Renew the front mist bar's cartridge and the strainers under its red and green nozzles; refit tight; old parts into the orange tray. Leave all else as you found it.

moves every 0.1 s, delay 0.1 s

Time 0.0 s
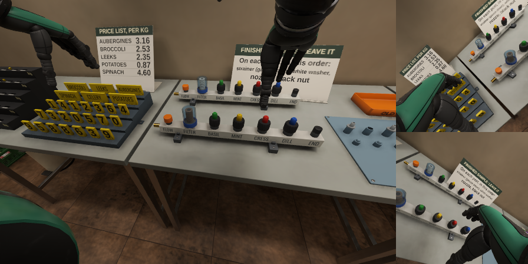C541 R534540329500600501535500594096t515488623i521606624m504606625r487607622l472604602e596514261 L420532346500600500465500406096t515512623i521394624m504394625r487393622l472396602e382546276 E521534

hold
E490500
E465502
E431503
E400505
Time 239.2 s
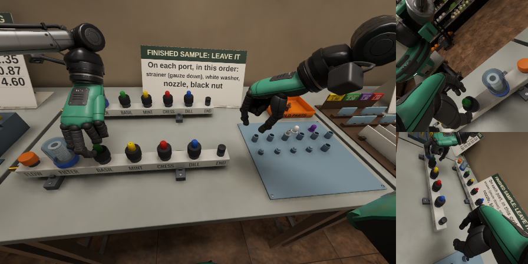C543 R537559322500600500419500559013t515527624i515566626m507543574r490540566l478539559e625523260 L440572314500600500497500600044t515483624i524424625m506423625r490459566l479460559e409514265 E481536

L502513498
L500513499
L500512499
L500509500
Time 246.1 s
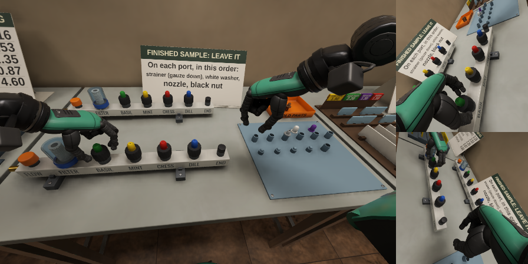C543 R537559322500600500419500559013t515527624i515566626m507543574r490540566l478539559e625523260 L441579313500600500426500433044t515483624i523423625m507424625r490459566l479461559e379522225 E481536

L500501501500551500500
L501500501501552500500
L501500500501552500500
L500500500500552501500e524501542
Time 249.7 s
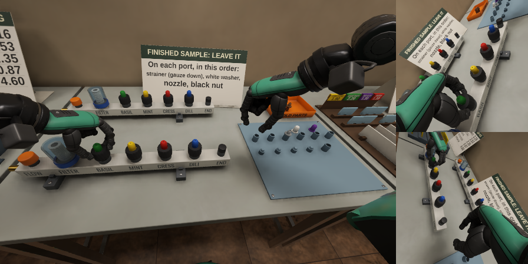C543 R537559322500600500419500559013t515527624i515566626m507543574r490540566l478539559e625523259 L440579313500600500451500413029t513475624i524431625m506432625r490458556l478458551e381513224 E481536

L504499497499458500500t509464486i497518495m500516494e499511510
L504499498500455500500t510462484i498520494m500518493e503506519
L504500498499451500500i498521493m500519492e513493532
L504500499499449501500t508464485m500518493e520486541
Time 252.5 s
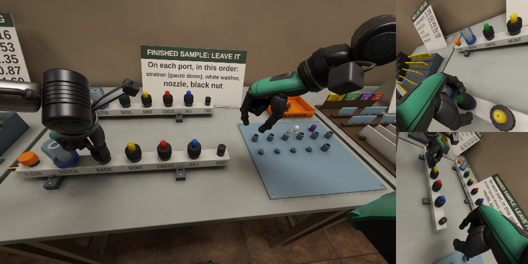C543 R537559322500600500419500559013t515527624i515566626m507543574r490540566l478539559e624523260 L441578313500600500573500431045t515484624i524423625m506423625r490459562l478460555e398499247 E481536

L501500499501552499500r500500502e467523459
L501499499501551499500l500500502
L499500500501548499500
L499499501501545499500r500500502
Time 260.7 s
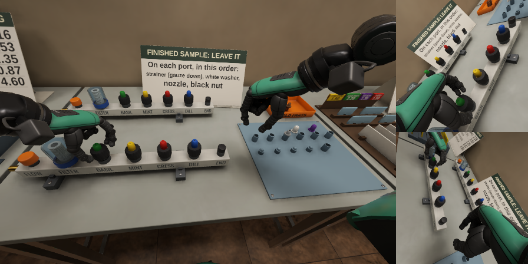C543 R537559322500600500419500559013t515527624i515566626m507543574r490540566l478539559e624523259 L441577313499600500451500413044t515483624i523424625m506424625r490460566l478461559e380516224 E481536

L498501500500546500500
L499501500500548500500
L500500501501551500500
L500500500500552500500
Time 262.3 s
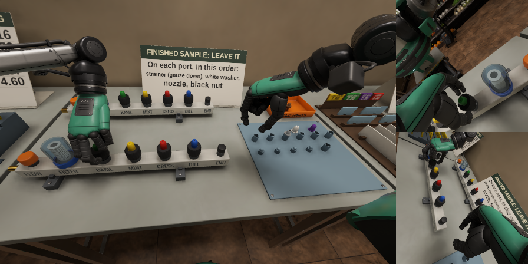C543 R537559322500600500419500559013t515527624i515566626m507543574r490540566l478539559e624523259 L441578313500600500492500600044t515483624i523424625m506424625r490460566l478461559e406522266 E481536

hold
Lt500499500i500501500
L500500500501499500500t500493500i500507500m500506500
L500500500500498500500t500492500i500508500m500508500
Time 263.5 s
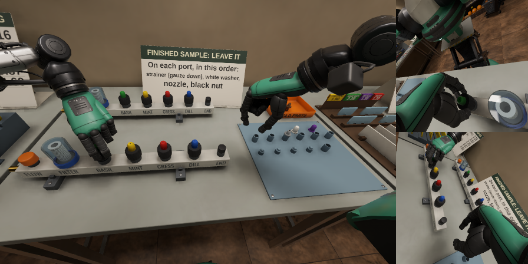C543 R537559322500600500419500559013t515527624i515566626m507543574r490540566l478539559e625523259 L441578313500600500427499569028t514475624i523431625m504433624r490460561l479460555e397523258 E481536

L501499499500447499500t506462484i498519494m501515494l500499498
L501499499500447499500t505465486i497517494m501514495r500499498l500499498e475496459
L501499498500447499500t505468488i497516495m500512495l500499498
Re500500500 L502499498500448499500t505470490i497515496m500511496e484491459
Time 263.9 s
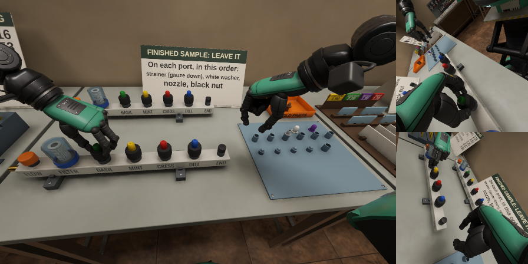C543 R537559322500600500419500559013t515527624i515566626m507543574r490540566l478539559e625523259 L441578313499600500400499497029t514475624i524431625m506432624r490460558l479459553e386522242 E481536

L502499498500450499500t505471490i498514496r499499499l500499499
L502498499500453499500t506472490m500511496l500499499
L503498499500456499500t506472491r500499499e499480479
L504498498500459499500t506470490i498515496m500512496r500499499
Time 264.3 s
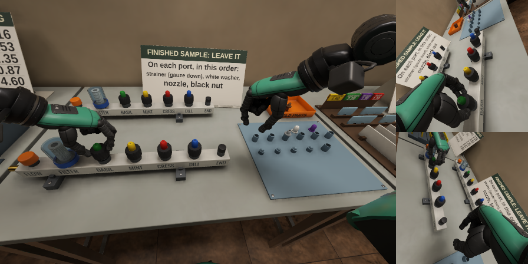C543 R537559322500600500419500559013t515527624i515566626m507543574r490540566l478539559e625523259 L440578313499600500427499432029t514475624i524431625m506432624r490459557l478458551e381517227 E481536

L504499498500461499500t506465486i497518494m500515494r500498499e503486494
L504499498500461499500e500501501
L504499498499459500500t508465486e499508509
L503499498499457500500t509464486i498519494m500516494
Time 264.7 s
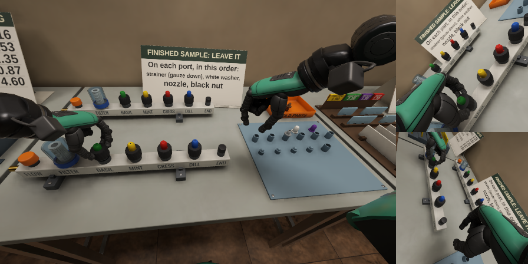C543 R537559322500600500419500559013t515527624i515566626m507543574r490540566l478539559e625523259 L440578313500600500478500402029t513475624i523431625m506431625r490457556l478458551e381513224 E481536

L503500498499453501500t509463484i498520493m500517493
L503500499499449501500e522479538
L503500499499447501500t507465486
L502500499499447501500
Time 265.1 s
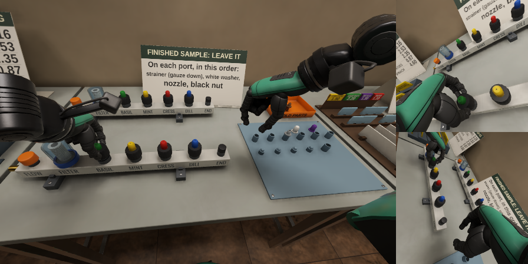C543 R537559322500600500419500559013t515527624i515566626m507543574r490540566l478539559e625523259 L441577313501600500547500412029t515474624i524430625m506431624r490457556l478458551e386509235 E481536

L502500500499447501500t506466487i497520494m500516494e534490543
L501499500499447501500e537488538
L501499500499447501500t505467487i497519494m500515495
L500499500499447501500e530500528
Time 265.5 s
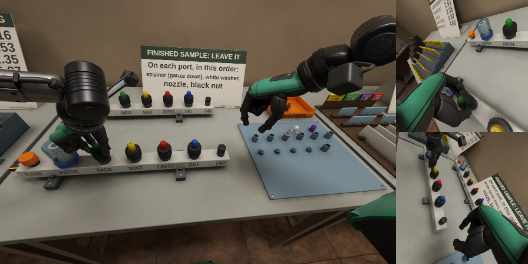C543 R537559322500600500419500559013t515527624i515566626m507543574r490540566l478539559e624523260 L441577313500600500596500471029t517475624i524430625m505432624r490457556l478458551e400504252 E481536

L500500500500448500500e530496522
L500498500500456500500t502468488i498519494m500513495e527491515
L500496500500475500500e517490506
L499496500500491500500e509493502
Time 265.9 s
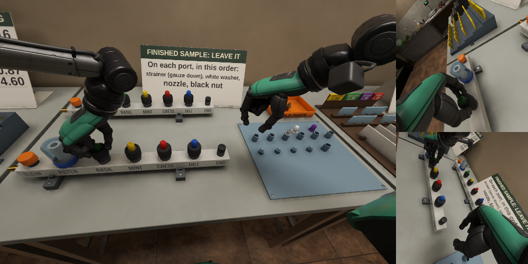C543 R537559322500600500419500559013t515527624i515566626m507543574r490540566l478539559e624523259 L441577313500600500593500537029t518475624i524430625m505432624r490457556l478458551e411502262 E481536

L499498500t501470489i498517495m500512496
Lt500478493i498513496m501508497
hold
hold
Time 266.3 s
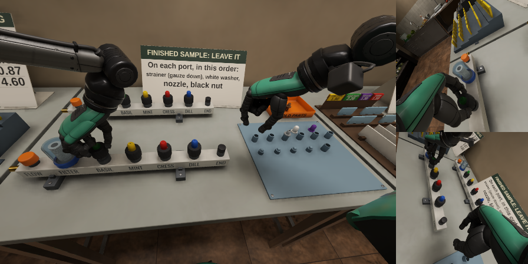C543 R537559322500600500419500559013t515527624i515566626m507543574r490540566l478539559e625523260 L441576313500600500591499541029t517475624i524430625m506432625r490457556l478458551e414500262 E481536

L500491499t501478494i498513497
L500482499t501480494i498512497m500508497
L500478500t501481495m500507498e505486494
L500480500500501500500i498511497e509482493
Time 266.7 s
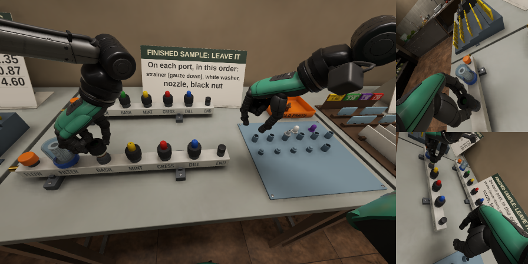C543 R537559322500600500419500559013t515527624i515566626m507543574r490540566l478539559e625523259 L441571313501600500591499540030t516475624i524430625m506431625r490457556l478458551e413499261 E481536

L500484500500507500500t500482495m500506498e505485492
L500489500500515500500
L498490497500527500500i498510498
L495491493500538500500t501483496
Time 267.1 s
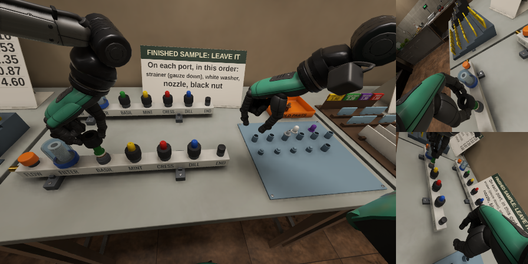C543 R537559322500600500419500559013t515527624i515566626m507543574r490540566l478539559e624523259 L441565313501600500597499525030t515475624i524430625m506431625r490457556l478458551e415493257 E481536

L492495488501545500500t501482496i499511498m500507498
L489500483501549500500t502480494i499513497m500509497
L487503481500551500500t502477493i498514496m500510497
L487503480500552500500t502476492
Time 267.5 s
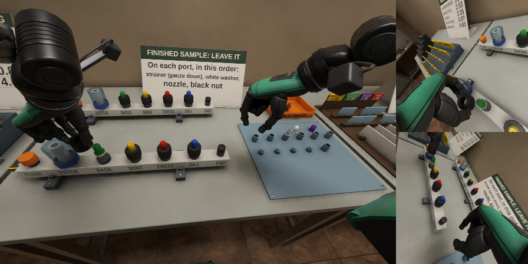C543 R537559322500600500419500559013t515527624i515566626m507543574r490540566l478539559e624523259 L437564308500600500591500458030t515475624i524430625m506431625r490457556l478458551e401492244 E481536

L487503480501553500500e454535435
L488503480501553499500e459550432
L488504481501551499500e467563435
L486505482501548500500
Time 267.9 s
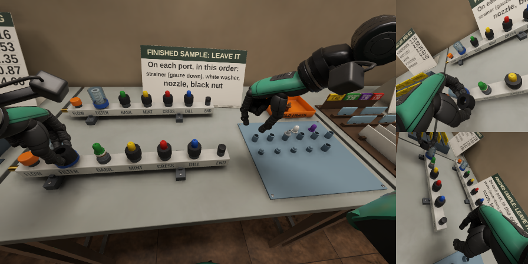C543 R537559322500600500419500559013t515527624i515566626m507543574r490540566l478539559e625523259 L431565299501600500535500406029t515475624i523430625m506431625r490457556l478458551e382507217 E481536

L485510483501545501500
L486517484501542500500
L486526486501538500500
L485533487501533500500
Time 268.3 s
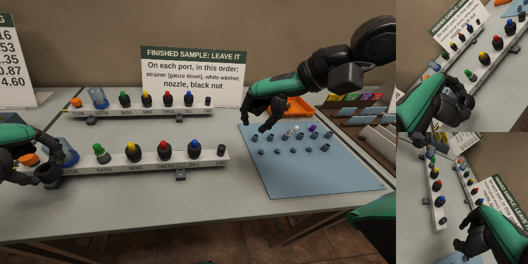C543 R537559322500600500419500559013t515527624i515566626m507543574r490540566l478539559e625523260 L425571292500600500471500404029t515475624i523430625m506431625r490457556l478458551e377529196 E481536

L487540489501526500500
L490544491501520501500
L494539494500512501500
L497531497500506501500
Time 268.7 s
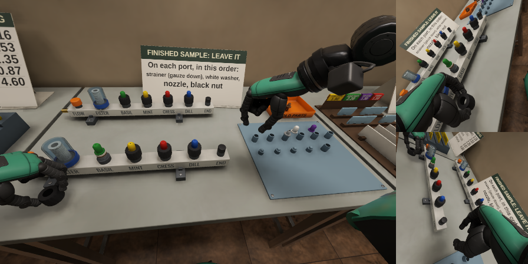C543 R537559322500600500419500559013t515527624i515566626m507543574r490540566l478539559e625523260 L420589288500600500439500420029t515475624i523430625m506431625r490457556l478458551e378536190 E481536

L499521499t502478494
L500513500t501484496i499510497m500506497
L500507500m500506498
hold
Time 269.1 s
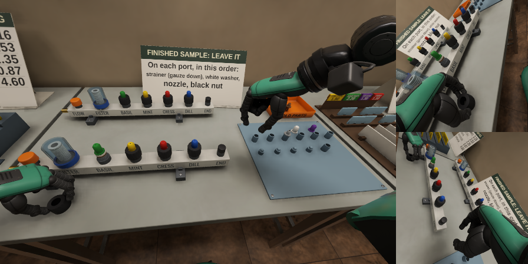C543 R537559322500600500419500559013t515527624i515566626m507543574r490540566l478539559e625523259 L420597287500600500437500423030t515475624i524430625m506431624r490457556l478458551e378536191 E481536

Lt501481495i498511497m500507498
Lt502479494i498513497m500509497
Lt502481495i498511498m500508498
Lt501492498i499505499m500503499
Lt500501500i500499500m500499500
Lt500501500m500499500
Lt500502500i500498500m500498500
Lt500502500i500498500m500498500
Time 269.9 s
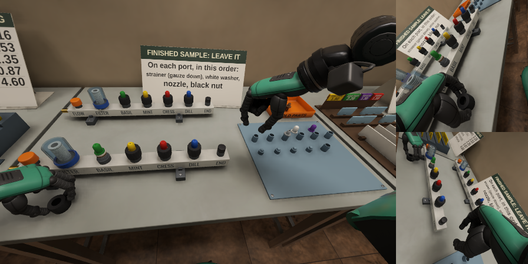C543 R537559322500600500419500559013t515527624i515566626m507543574r490540566l478539559e624523260 L420597287500600501437500423033t515477624i524428625m506430624r490457556l478458551e378536191 E481536

Lt500503500i500497500m500496500
Lm500497500
Lt500503500i500499500r500502504l500502504
Lr500501503l500501503
L500499500m500499501r500502507l501502506
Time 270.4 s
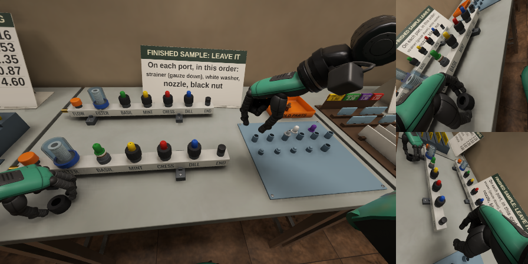C543 R537559322500600500419500559013t515527624i515566626m507543574r490540566l478539559e624523260 L420598287500600500437500422040t515481624i524425625m506426624r490458558l478459553e378536191 E481536

L500493500r500500504l500500503
L500486500r500500504l500500503
L500484500i500499500r500500502l500500502
L501486501r500500502
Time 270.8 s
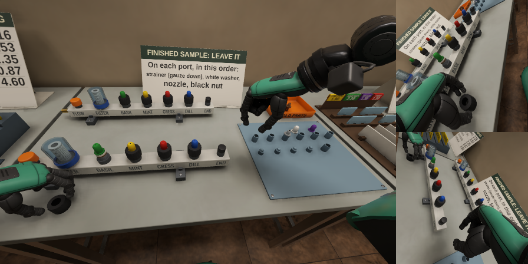C543 R537559322500600500419500559013t515527624i515566626m507543574r490540566l478539559e625523259 L420594287500600501437500422041t515481624i524425625m506425625r490459563l478460557e378536190 E481536

L502484502
L504478504r500500502l501500501
L506468508r500501501
L508460510r500501501
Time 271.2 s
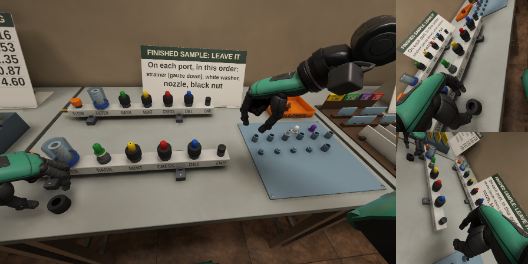C543 R537559322500600500419500559013t515527624i515566626m507543574r490540566l478539559e625523260 L421586289500600500437500422042t515482624i524424625m506425625r490459565l479460559e378535191 E481536

L511460514l500501501
L514465518
L518473522
L521480526
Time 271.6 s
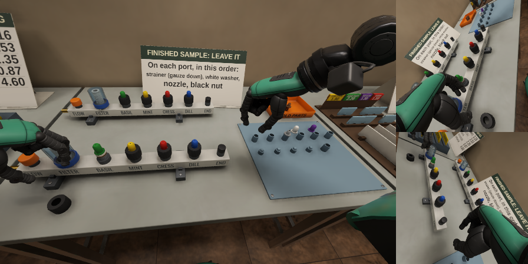C543 R537559322500600500419500559013t515527624i515566626m507543574r490540566l478539559e625523260 L426569295500600500437500422042t515482624i524424625m506425625r490460566l479461560e377528199 E481536

L524487529
L526493531
L522499528
L517505521
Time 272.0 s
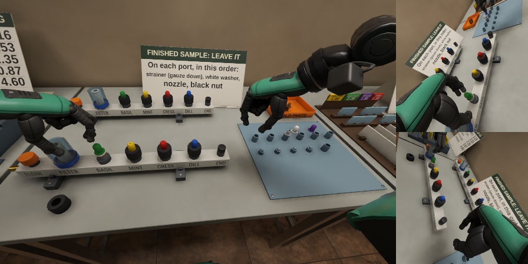C543 R537559322500600500419500559013t515527624i515566626m507543574r490540566l478539559e624523259 L437565308500600500437500422042t515482624i524424625m506425625r490460566l478461560e378519215 E481536

L510509513
L505512506
L501509502
hold
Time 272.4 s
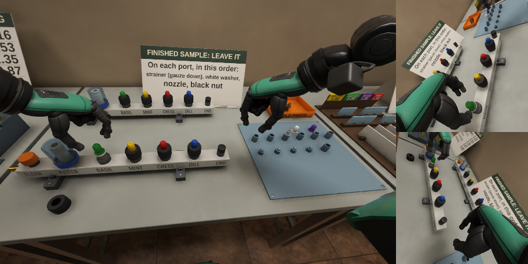C543 R537559322500600500419500559013t515527624i515566626m507543574r490540566l478539559e624523259 L441569313500600500437500422042t515482624i524424625m506425625r490460566l478461560e380518224 E481536

hold
hold
L499507501t500496500i500504500m501505500
L497515501i500505500
L498517501499500500500t500496500
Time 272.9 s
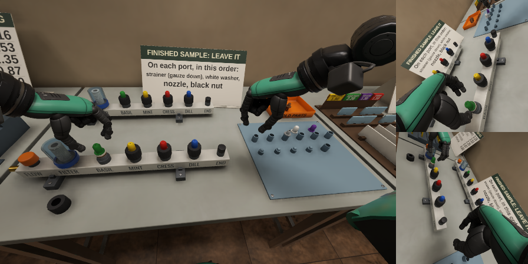C543 R537559322500600500419500559013t515527624i515566626m507543574r490540566l478539559e624523260 L441570313500600501437500422041t515481624i524425625m506426625r490460566l478461560e379518224 E481536

L499513500t500495500m500503499l500500499
L500506500t499500500i500501500m499500500
L500501500t500496499i499503499m500503499
Lt500501500i500501500m500499500l501500500
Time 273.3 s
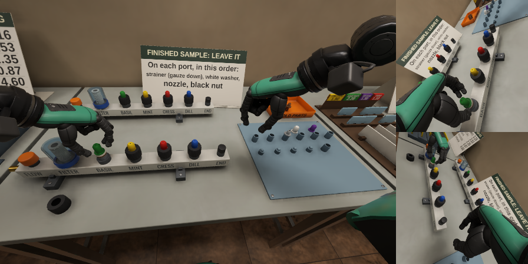C543 R537559322500600500419500559013t515527624i515566626m507543574r490540566l478539559e625523259 L440576314500600500437500422031t515476624i524429625m506430625r490460566l478461559e379520224 E481536

hold
Lt500500501i500500501m500502501
Lt500494500i500507500m500508500
Lt500489500i500512500m500512500
Lt500493500i500507500m500502500
Lt500496499i500502499m500502499r500500499
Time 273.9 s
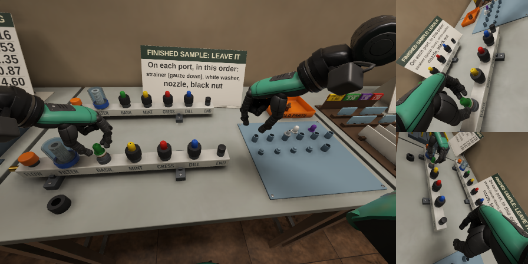C543 R537559322500600500419500559013t515527624i515566626m507543574r490540566l478539559e625523259 L440576314500600500437500422019t515471624i524436625m506437625r490460566l479461559e379520224 E481536

Lt501491497i499503498m500505498r500500497l500499498
L500499500t501489497i499505499m499507498l501500497
L500493500t500494499i499503500m500503500r500500497
L500486499t500494498i500503499m500503499r500500497l501500498
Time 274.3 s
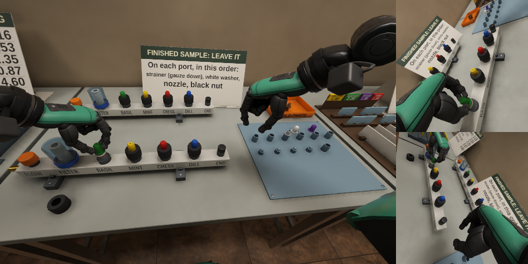C543 R537559322500600500419500559013t515527624i515566626m507543574r490540566l478539559e625523259 L440576314500600500437500422011t516466623i523440625m506440625r490460564l479461557e379520224 E481536

L500483496t500493498i499504498r500500497l500500498e500493494
L499484490t500492498i499505498m500505498r500500497l500500498
L498490480i499505499r500500497l500500498
L497497470t501491498l500499498
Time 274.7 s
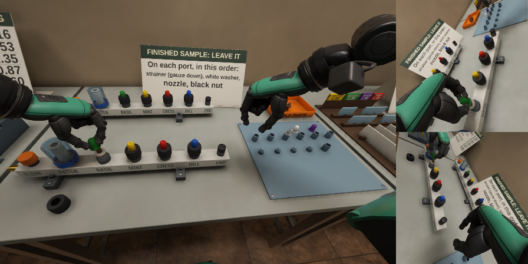C543 R537559322500600500419500559013t515527624i515566626m507543574r490540566l478539559e624523259 L440569312500600500437500422011t515466624i523440625m507440625r490460560l479461555e379518222 E481536

L496506464500500499500t501490497m499505498r500499498l500499498
L496513464t501488496i499505498m499506498r500499498
L497523470i499506498l500499499
L498531478t501487496i499507498r499499499l500499499
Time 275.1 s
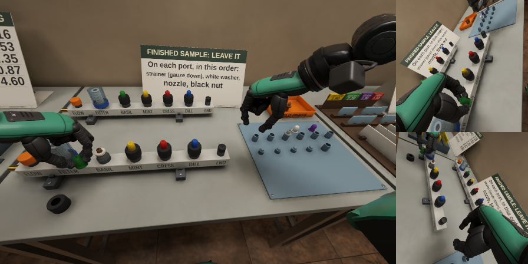C543 R537559322500600500419500559013t515527624i515566626m507543574r490540566l478539559e625523259 L438571298500600501437501422010t515466624i523440625m506441625r490459558l479460552e377524208 E481536

L499539487t501488496m500507497r499499499
L500542495l500499499
L500539498e499504503
L500532499r500498499e500502505
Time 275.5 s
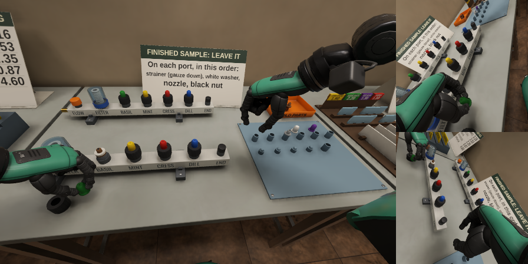C543 R537559322500600500419500559013t515527624i515566626m507543574r490540566l478539559e625523259 L438589291500600500437500422010t515465624i523441625m506441625r490459557l478459551e376531203 E481536

L500522500e499500504
L500513499
L499505500
hold
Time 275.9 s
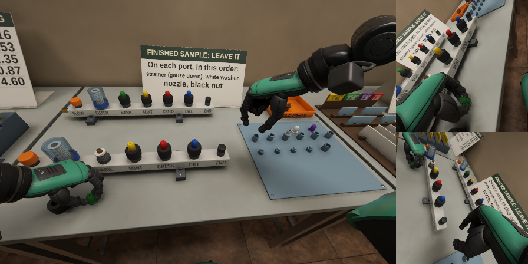C543 R537559322500600500419500559013t515527624i515566626m507543574r490540566l478539559e625523259 L438598291500600500437500422010t515466624i523441625m506441625r490457556l478458551e376531204 E481536

L500500500
hold
Lt500491497i499505498m500505498
Lt500497499i500502499m500502499
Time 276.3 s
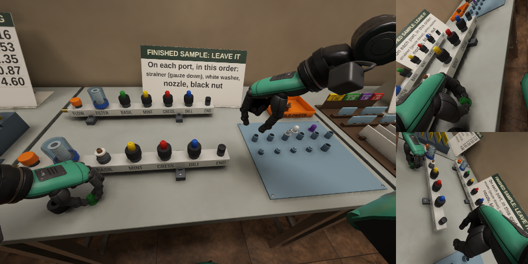C543 R537559322500600500419500559013t515527624i515566626m507543574r490540566l478539559e625523259 L438598291500600500437500422010t515466624i523441625m506441625r490457556l478458551e376531204 E481536

Lt500501500i500499500m500499500
Lt500501500i500498500m500498500
Lt500501500i500498500m500498500
Lt500502500i500497500m500497500
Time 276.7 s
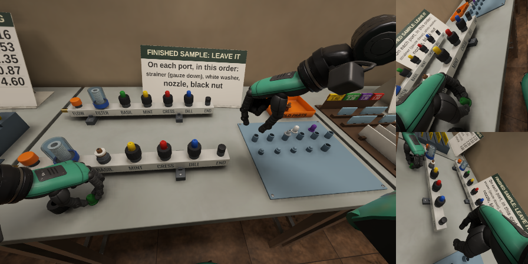C543 R537559322500600500419500559013t515527624i515566626m507543574r490540566l478539559e625523259 L438598291500600500437500422013t515468624i524439625m506440625r490457556l478458551e376531204 E481536

Lt500506500i500494500m500493500r500501501l500501501
Lt500509500i500490500m500490500r500501502
Lt500508500r500502506l501502505
Lr500501504l501501504
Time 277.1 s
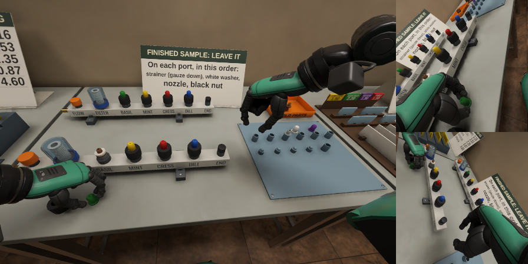C543 R537559322500600500419500559013t515527624i515566626m507543574r490540566l478539559e625523259 L438598291500600500437500422025t515473624i524433625m506433625r490458557l478459552e376531204 E481536

Lr500501507
Lr500501505l500501504
L500498500r500501503l500501504
L500492500m500499500r500500502
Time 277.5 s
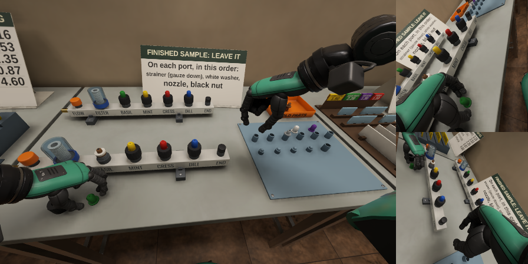C543 R537559322500600500419500559013t515527624i515566626m507543574r490540566l478539559e625523259 L438598291500600500437500422034t515478624i524428625m506429625r490460564l478460556e376531204 E481536

L500485500
L500485500
L500486501
L500484502
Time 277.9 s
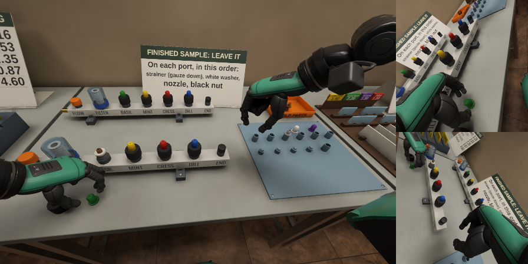C543 R537559322500600500419500559013t515527624i515566626m507543574r490540566l478539559e625523259 L437593291500600500437500422035t515478624i524428625m506428625r490460566l478461559e376531203 E481536

L501478505
L501469508
L501462511
L502463517
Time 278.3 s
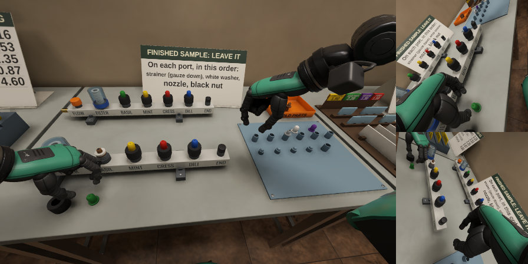C543 R537559322500600500419500559013t515527624i515566626m507543574r490540566l478539559e625523259 L438584293500600500437500422035t515478624i524428625m506428625r490460566l478461559e376528204 E481536

L503469523
L503478530e505480529
L503487534
L503496531
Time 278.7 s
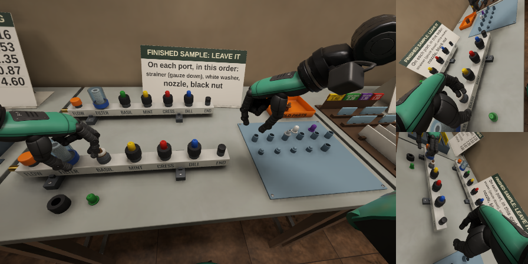C543 R537559322500600500419500559013t515527624i515566626m507543574r490540566l478539559e625523260 L439570303500600500437500422035t515478624i524428625m506428625r490460566l478461559e377521213 E481536

L503503523
L501508513
L500510506
L500508502
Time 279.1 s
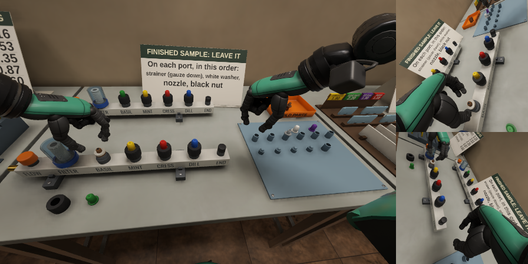C543 R537558322500600500419500559013t515527624i515566626m507543574r490540566l478539559e624523259 L440570313501600499437500423035t515478624i524428625m506428625r490460566l478461559e379518223 E481536

hold
hold
hold
L500507500500500501500t500498500m500501500
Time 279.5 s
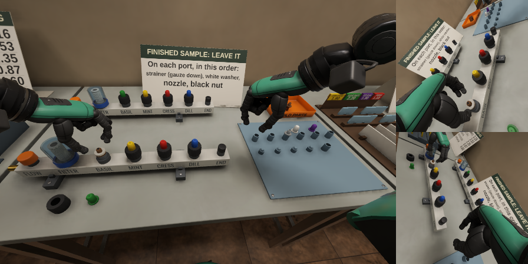C543 R537558322500600500419500559013t515527624i515566626m507543574r490540566l478539559e625523259 L440572313501600500437500422035t515478624i524428625m506428625r490460566l478461559e379519224 E481536

L500515500t501494500i500502500m500503500r500500498l501500499
L501517500t500498500i500501500m500501500r500501500l501500500
L500513500t500502500r500500501
L500507500r500500501l500500501
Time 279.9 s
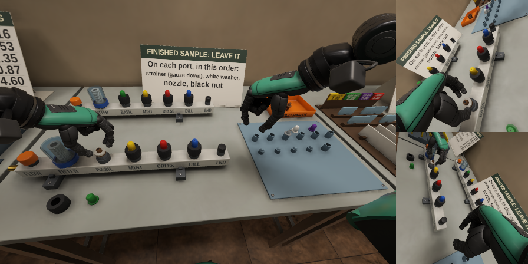C543 R537558322500600500419500559013t515527624i515566626m507543574r490540566l478539559e625523259 L440577314500600500437500422029t515474624i524429625m506430625r490460565l479461559e379520225 E481536

hold
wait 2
Lt500496500i500504500m500504500
hold
Li500504500m500504500
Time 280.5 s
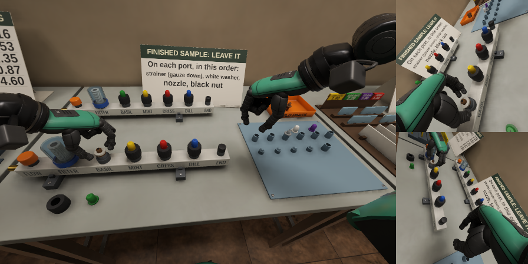C543 R537558322500600500419500559013t515527624i515566626m507543574r490540566l478539559e625523259 L440579314500600500437500422032t515477624i524430625m506430625r490460566l479461560e379521225 E481536

Lt500497500i500504500m500504500
Lt500497500i500504500m500504500
Li500504500m500504500
Lt500497500
